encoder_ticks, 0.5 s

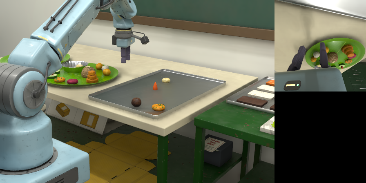R joints -9 55 23 62 -43 79 -105, 682 215 74, 0 0 -100, -92 -38 0, 42. Torso joints 402. Camera -417 -755 435, 73 60 -32, 63 -77 0
1951,2672,2312,2749,1559,2953,858,42,402

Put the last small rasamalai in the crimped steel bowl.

2082,2659,2313,2790,1569,2921,740,42,402
